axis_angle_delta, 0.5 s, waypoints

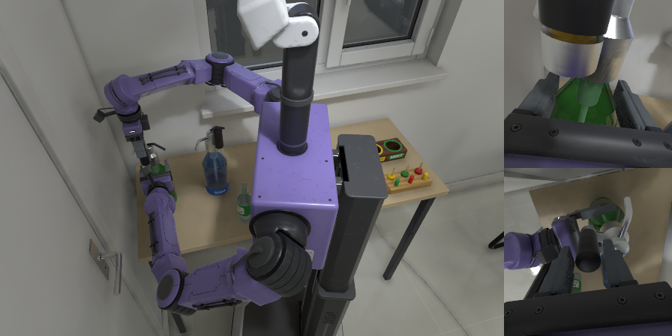R 508 -203 324, 0 0 -100, 33 -95 0, 40. L 509 -257 184, 36 -92 -14, -93 -37 0, 73. Base. Camera 83 585 1075, 7 -69 -72, -100 -8 -2

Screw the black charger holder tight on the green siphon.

right position: 0.0 0.0 0.0; rotation: -0.01 0.00 1.00 19.3; gripper: 0.0
left position: 0.0 0.0 -0.1; rotation: 0.83 0.54 -0.16 0.1; gripper: 6.4
base: 0.0 0.0 0.0
